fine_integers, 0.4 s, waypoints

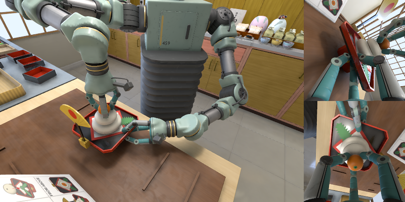R 423 -292 158, 0 0 -100, 65 -76 0, 32, tips 0 -20 146, 20 12 145, -26 12 146. L 459 -228 75, -4 -99 -13, -1 -13 99, 0, tips 0 11 144, 7 -4 149, -2 -5 145. Base. Camera 816 -183 515, -77 10 -63, 8 100 5
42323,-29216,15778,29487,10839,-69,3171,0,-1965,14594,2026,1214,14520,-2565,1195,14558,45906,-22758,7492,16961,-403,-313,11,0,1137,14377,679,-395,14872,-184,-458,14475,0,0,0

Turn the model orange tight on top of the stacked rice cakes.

42705,-29448,15578,29395,11121,19,1653,0,937,12795,-1172,-887,12120,1237,-405,12158,45933,-22637,7512,16931,-518,-396,3903,0,-1326,12675,-3246,1870,10805,2757,1601,11248,-19,62,4
